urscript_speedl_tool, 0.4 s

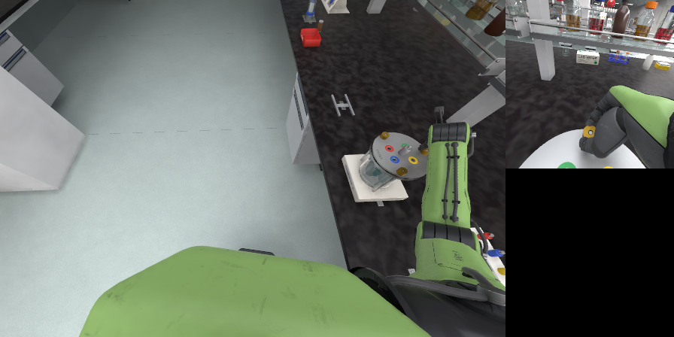R 624 555 386, 8 90 42, 98 0 -18, 9, tips 16 30 124, 17 64 126, 7 45 63, -10 43 56. Base. Camera 1589, 0 87 49, 100 0 0

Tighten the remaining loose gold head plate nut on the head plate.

speedl(in_tool([0.000, 0.001, -0.001, -0.01, -0.01, 0.00]), a=5)
rq_move(231)
set_thumb([-0.006, -0.044, 0.013])
set_index([-0.005, 0.052, 0.016])
set_middle([0.000, 0.000, 0.000])
set_ring([0.000, 0.000, 0.000])
set_base([0.000, 0.000, 0.000])
